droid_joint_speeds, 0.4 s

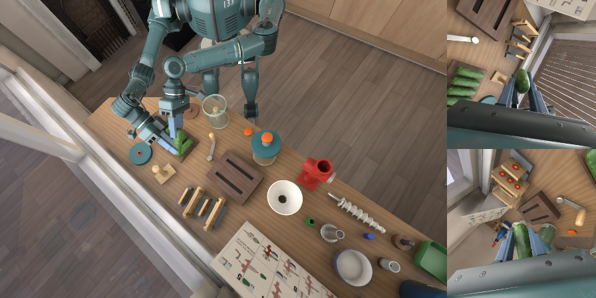R joints 71 17 -29 64 -113 82 93, 672 -109 240, 43 62 -66, -76 -15 -64, 29. L joints 104 -3 -87 61 -115 74 144, 631 -94 282, 69 -11 -72, 69 -19 69, 29. Torso joints 408. Base. Camera 906 170 885, -33 -15 -93, -7 99 -14

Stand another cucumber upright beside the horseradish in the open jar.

[0.00, 0.01, 0.01, 0.00, 0.01, 0.01, -0.01, 0.59, 0.00, 0.00, 0.00, 0.00, 0.00, 0.00, 0.00, 0.77, 0.000, 0.000, 0.000, 0.000]
